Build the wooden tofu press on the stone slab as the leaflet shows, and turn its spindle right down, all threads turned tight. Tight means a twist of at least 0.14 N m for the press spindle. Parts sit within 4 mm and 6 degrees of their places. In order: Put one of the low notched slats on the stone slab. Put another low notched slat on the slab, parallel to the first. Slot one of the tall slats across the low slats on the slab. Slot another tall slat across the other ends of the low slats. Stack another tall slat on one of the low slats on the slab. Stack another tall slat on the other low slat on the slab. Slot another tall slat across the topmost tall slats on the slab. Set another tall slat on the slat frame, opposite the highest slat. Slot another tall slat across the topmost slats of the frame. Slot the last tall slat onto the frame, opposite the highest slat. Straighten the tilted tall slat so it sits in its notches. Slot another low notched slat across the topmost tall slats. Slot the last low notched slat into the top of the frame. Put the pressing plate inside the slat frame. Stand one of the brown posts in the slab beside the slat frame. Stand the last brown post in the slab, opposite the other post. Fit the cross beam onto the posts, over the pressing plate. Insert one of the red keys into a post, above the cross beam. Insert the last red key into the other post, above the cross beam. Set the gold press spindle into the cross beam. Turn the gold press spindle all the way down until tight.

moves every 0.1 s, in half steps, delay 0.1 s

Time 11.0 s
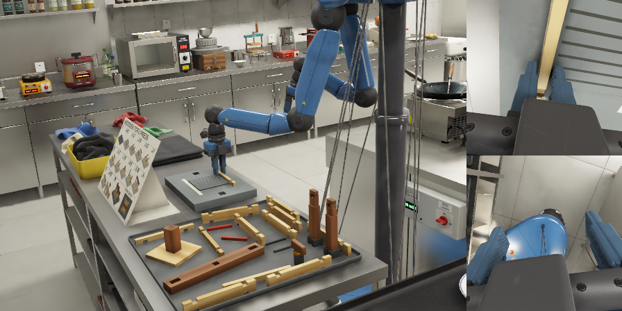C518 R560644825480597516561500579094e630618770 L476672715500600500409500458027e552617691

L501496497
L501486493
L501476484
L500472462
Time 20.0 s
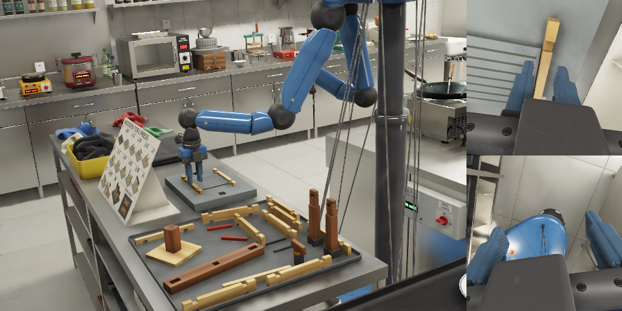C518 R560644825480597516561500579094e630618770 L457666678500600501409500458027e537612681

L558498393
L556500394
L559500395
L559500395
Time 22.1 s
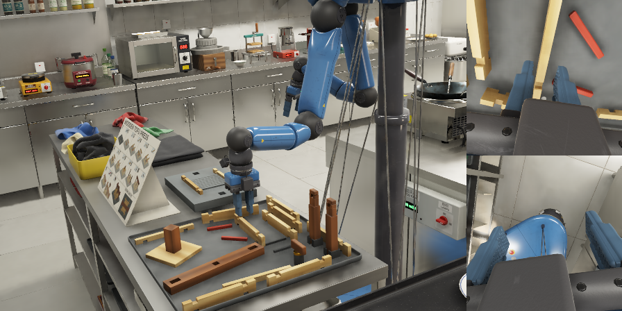C518 R560644825480597516561500579094e630618770 L496667608500600500408500460027e555616663

L500528500499500498500
L500528500
L500526500
L500522500
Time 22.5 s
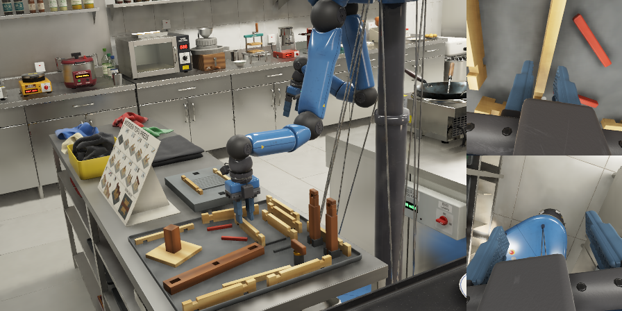C518 R560644825480597516561500579094e630618770 L496674608501600500408501460027e555616663

L500516500500500500473
L500508500
hold
hold
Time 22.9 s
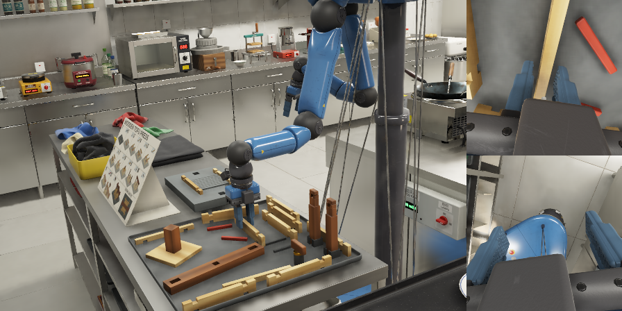C518 R560644825480597516561500579094e630618770 L496677608501600500408501460026e555616663

hold
hold
L500498500
L501484502
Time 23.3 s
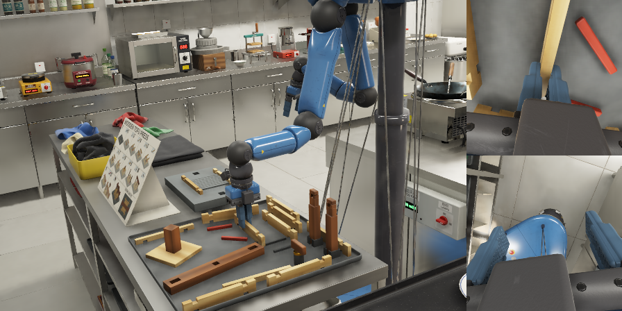C518 R560644825480597516561500579094e630618770 L496677608501600500408501460011e555616663

L498470505500502500500
L494460516500508500500
L492452530502516499500
L486450555502526499500
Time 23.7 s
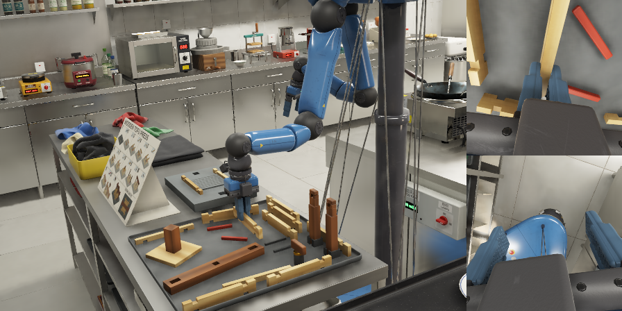C518 R560644825480597516561500579094e630618770 L495668612501600500406501466011e555616664

L478454576503534501500
L474460594504542500500
L469466607504548498500
L465474614502548499500
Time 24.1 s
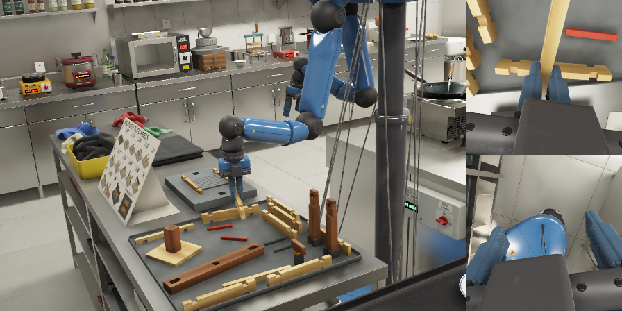C518 R560644825480597516561500579094e630618770 L490659632501600501400501497011e556618671

L465484618502548499500
L466492620503548501500
L466496620503548501500
L466500620503548501500
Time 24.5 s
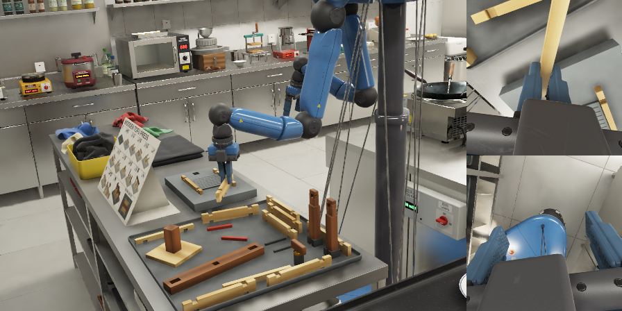C518 R560644825480597516561500579094e630618770 L482657658502600501405501533011e556618677

L464504621503548501500
L463506619501546502500
L463506619501546502500
L463506619501546502500
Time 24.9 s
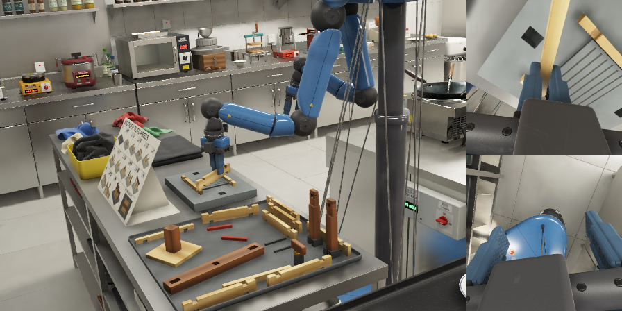C518 R560644825480597516561500579094e630618770 L474658684501600500423501564011e551617683

L462506617501544502500
L466506611501542502500
L470508600501540502500
L476512580501532502500
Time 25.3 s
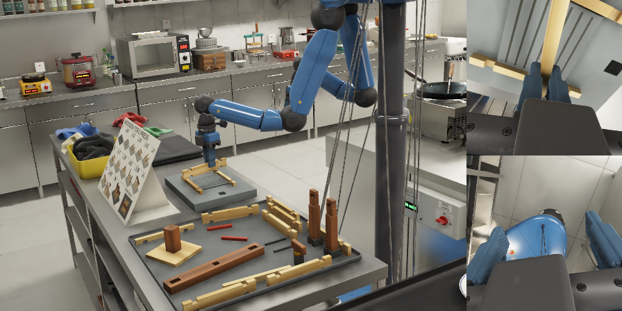C518 R560644825480597516561500579094e630618770 L467659708501600499448501585011e543614690

L481516558502522499500
L488522535502512499500
L494522516501506502500
L498514505
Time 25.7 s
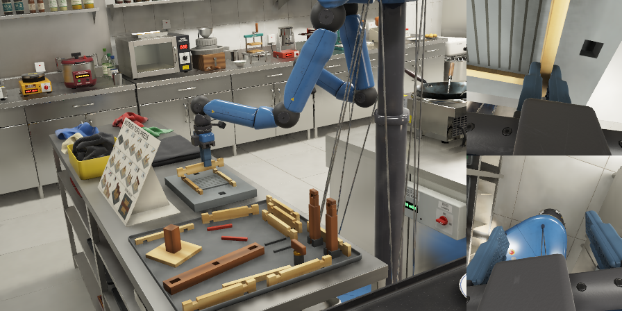C518 R560644825480597516561500579094e630618770 L464664717501600500457500591011e540612694

hold
hold
hold
L503502501
L503506501
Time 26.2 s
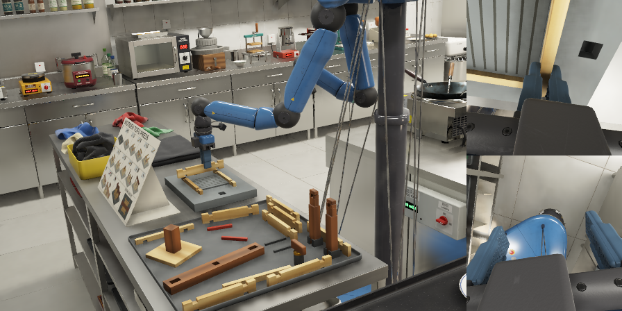C518 R560644825480597516561500579094e630618770 L464664717500600500458500591011e540613694

L500510500
L500514500
L500516500
L502516499
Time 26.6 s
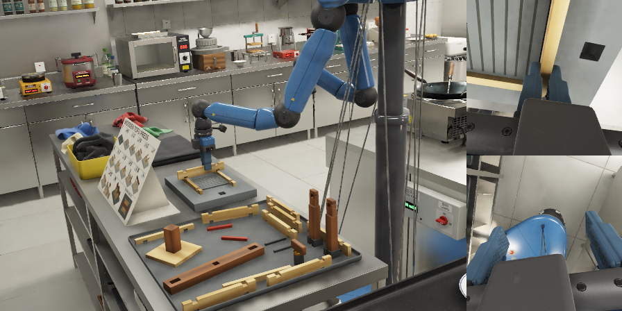C518 R560644825480597516561500579094e630618770 L464667717500600500458500591011e540613694

L500514500
L500510500
L500504500
hold
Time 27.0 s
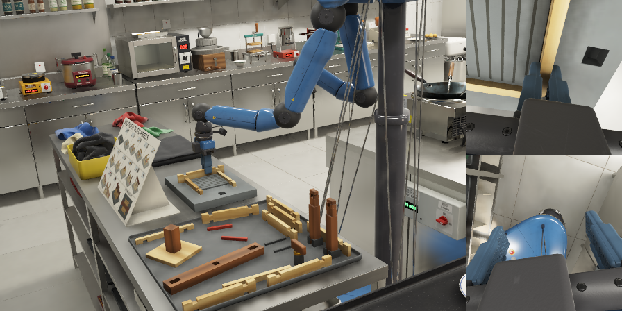C518 R560644825480597516561500579094e630618770 L464670717500600500458500591011e541613694

hold
L502504499501502497516
hold
hold
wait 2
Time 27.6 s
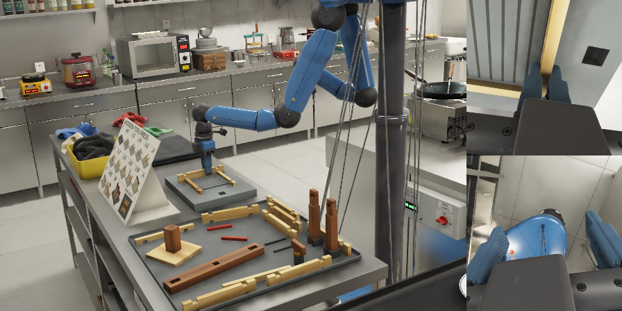C518 R560644825480597516561500579094e630618770 L464670717500600500458500591021e541613694

L498500501500500500500
hold
hold
L502490499
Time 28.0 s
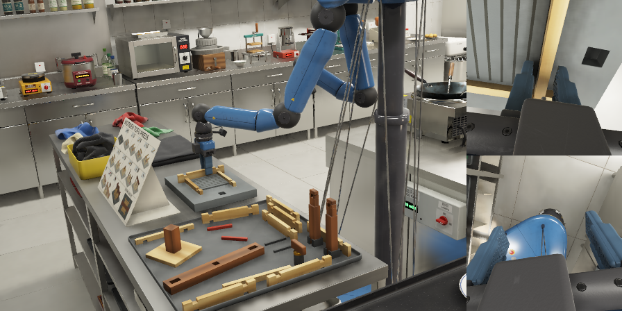C518 R560644825480597516561500579094e630618770 L464670717500600500458500591027e540613694

L502476499
L503464496
L505458491500504500500
L514460478500510500500
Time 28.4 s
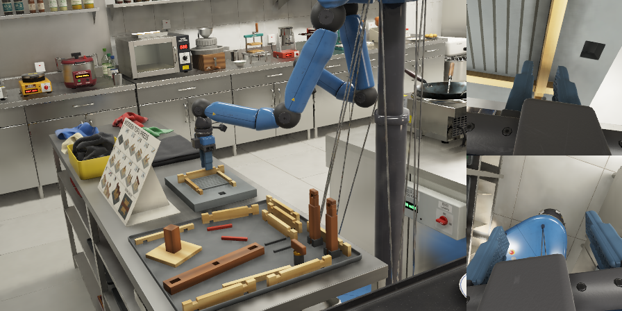C518 R560644825480597516561500579094e630618770 L465663716500600500459500591027e541613693

L526468461499516498500
L539482437499526498500
L551498416500536500500
L561506403500542500500
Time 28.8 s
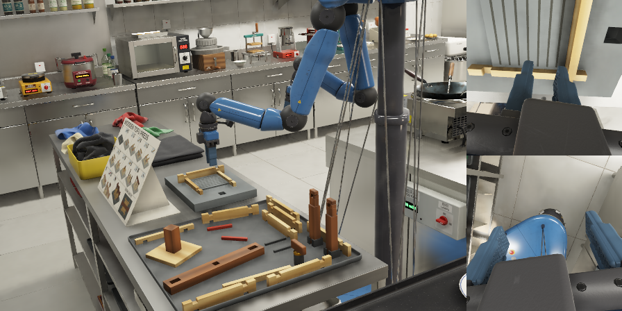C518 R560644825480597515561500579094e630618770 L473659703500600500478500598027e550617688

L566508396500546500500
L569508393499546498500
L569510393499546498500
L569510393498548501497
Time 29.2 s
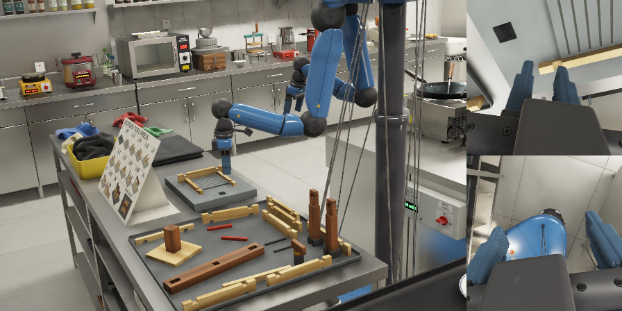C518 R560644825480597516561500579094e630618770 L488661680500600501513499599027e565620682

L568510391498548501500
L566508392497546499500
L568508391497546499500
L568510391497546499500
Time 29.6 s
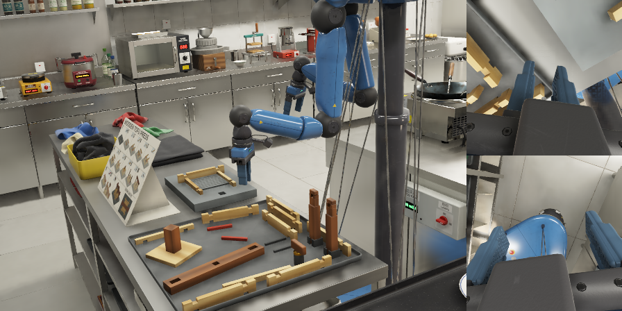C518 R560644825480597516561500579094e630618770 L503662656500600501547499588024e576621683

L568510391497548499500
L566508392497548499500
L567510393499546498500
L562510398499544498500
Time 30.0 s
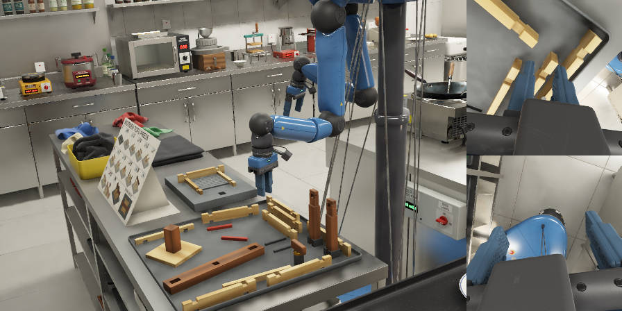C518 R560644825480597515561500579094e630618770 L518664632500600501575499566024e577621683

L556508407497540499500
L548506422497532499500
L535504442497524499500
L521502464497514499500
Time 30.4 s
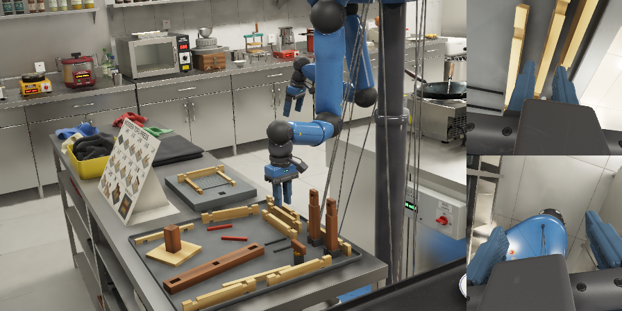C518 R560644825480597516561500579094e630618770 L528666616500600501589500545024e574621680

L508500485
hold
hold
hold
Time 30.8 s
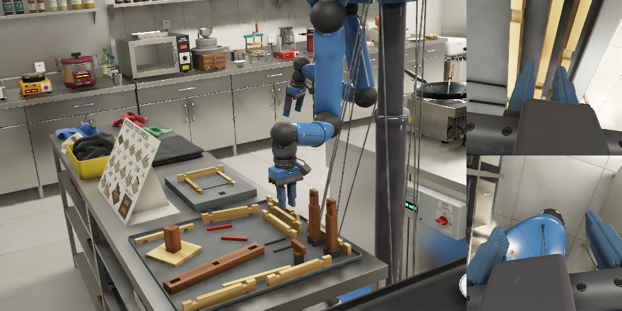C518 R560644825480597516561500579094e630618770 L530666614500600500590500543024e574621679

hold
L501510497
L501518497500502500500
L501524497
L502528499
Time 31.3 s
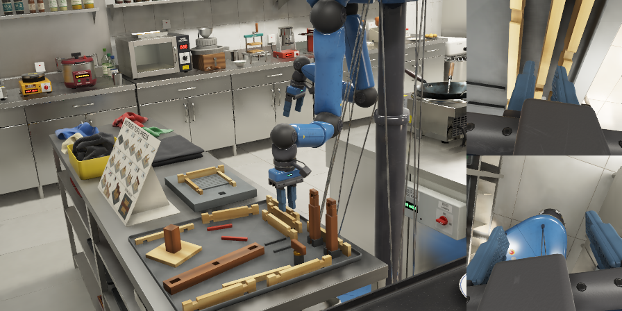C518 R560644825480597516561500579094e630618770 L530669614500600500591500542024e574621679

L500528500
L500526500
L500522500
L500518500500500500476
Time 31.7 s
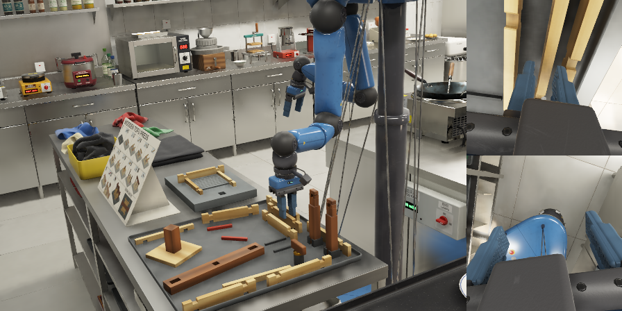C518 R560644825480597516561500579094e630618770 L530675613500600500591500542024e574621680

hold
L500502500
hold
hold
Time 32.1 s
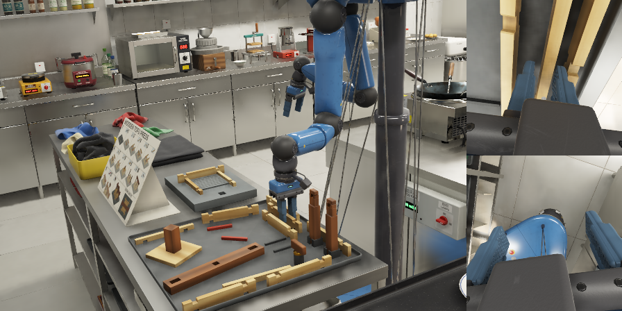C518 R560644825480597516561500579094e630618770 L530677613500600500591500542021e574621680

hold
L500496500
L498484501
L495472504500502500500
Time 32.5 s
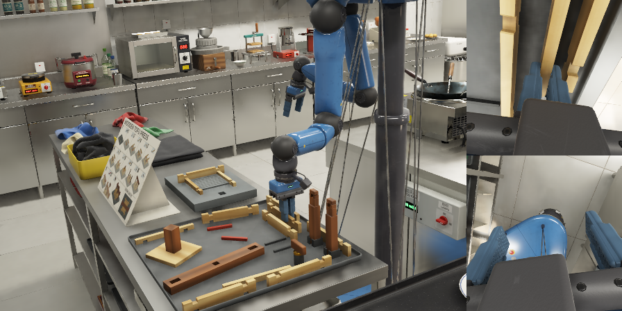C518 R560644825480597516561500579094e630618770 L530676613501600500591500542011e574621680

L488462517500508500500
L475458532500516500500
L458460551501528497500
L442464569503540496500
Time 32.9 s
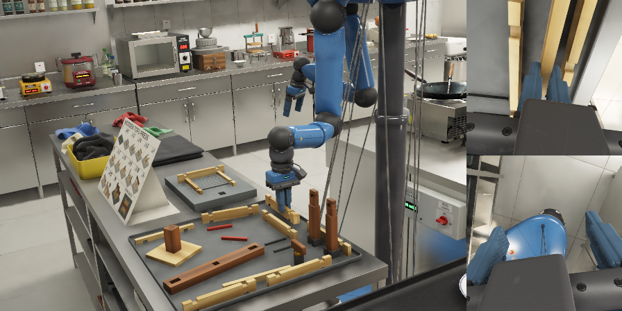C518 R560644825480597516561500579094e630618770 L525668618501600499594499534011e574621681

L428470582504550498500
L421474590504556498500
L415478593504560500500
L412484594504564500500
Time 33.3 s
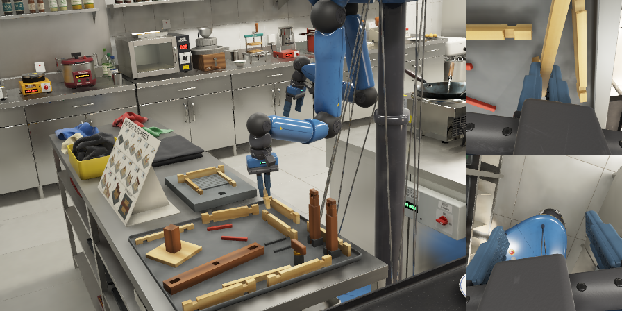C518 R560644825480597516561500579094e630618770 L509661637503600500600497495011e572621680

L412490594503566501500
L412492594504566503500
L410496595504566503500
L409498593504566503500
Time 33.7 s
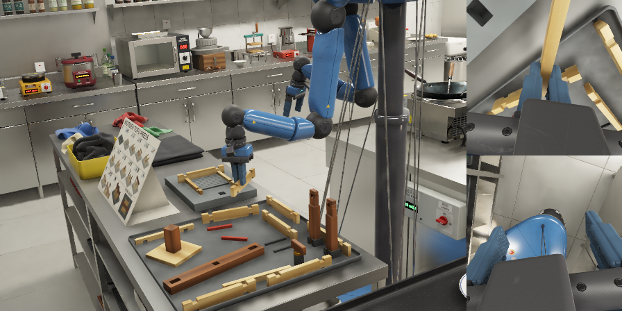C518 R560644825480597516561500579094e630618770 L490659658503600500585497448011e561619679

L413500587504562503500
L420502579502556504500
L438510565502546504500
L453516546502534504500
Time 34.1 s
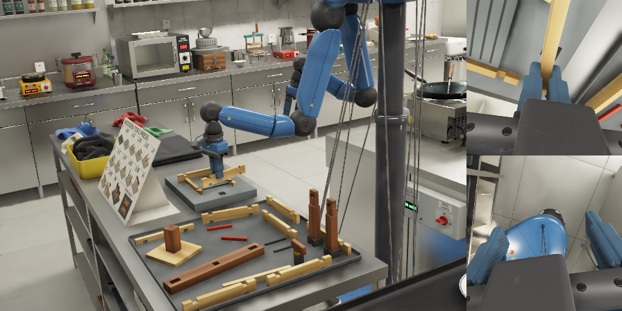C518 R560644825480597516561500579094e630618770 L472660676501600500554499416011e549616681

L471522527501520502500
L486522513501510502500
L494512505501504502500
hold
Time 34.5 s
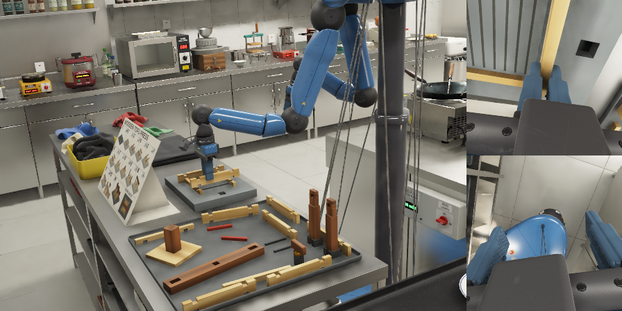C518 R560644825480597516561500579094e630618770 L467664681500600500542500409011e546615682

L500500500
hold
hold
L500502500
L498504501
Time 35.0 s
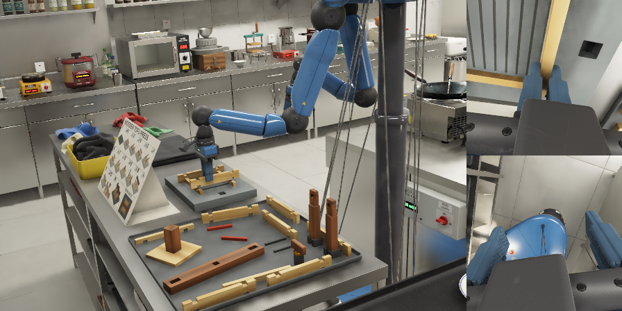C518 R560644825480597516561500579094e630618770 L467664682500600500542500409011e546616682

L498510501
L500514500
L502516499
L500516500
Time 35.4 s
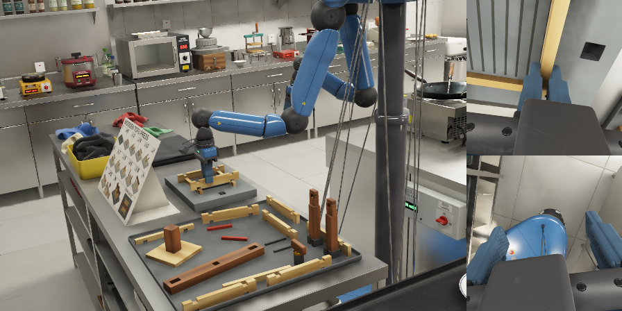C518 R560644825480597516561500579094e630618770 L466667682500600500542500409011e546616682

L500514500
L500510500
L500506500
hold
